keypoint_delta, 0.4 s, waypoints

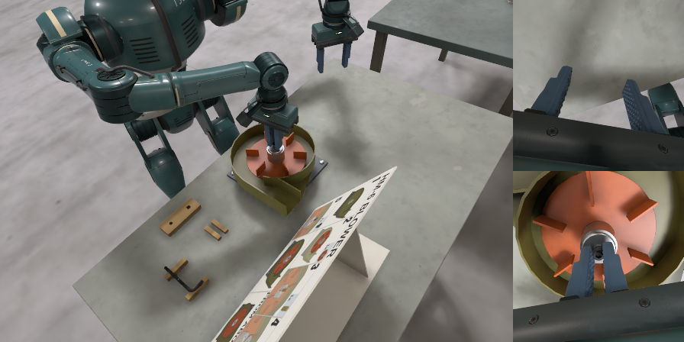R -17 618 610, -1 100 0, -83 -1 56, 12. L 156 562 840, 1 100 0, -97 1 -22, 60. Base. Camera 728, -8 76 64, 99 10 0

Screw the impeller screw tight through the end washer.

R502500500474500499526500503 L501500500 B500500500
